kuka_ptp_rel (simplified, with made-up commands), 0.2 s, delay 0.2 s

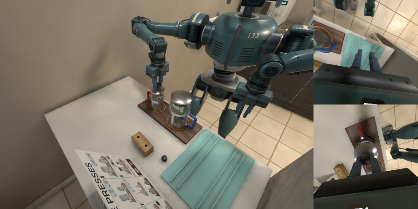R joints 96 68 -95 127 -88 89 167, 357 -264 982, 1 0 -100, -95 31 -1, 26. L joints 127 38 -124 126 -71 67 -107, 348 141 1000, -1 0 -100, 4 100 0, 22. Torso joints 402. Base. Camera 873 79 1424, -60 -41 -68, -56 83 0

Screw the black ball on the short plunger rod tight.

R: PTP_REL {A1 0.80, A2 -0.12, A3 0.73, A4 0.22, A5 1.10, A6 1.03, A7 -0.64}
R: GRIP(18.2)
L: PTP_REL {A1 0.08, A2 0.14, A3 -0.03, A4 0.19, A5 -0.06, A6 -0.02, A7 0.06}
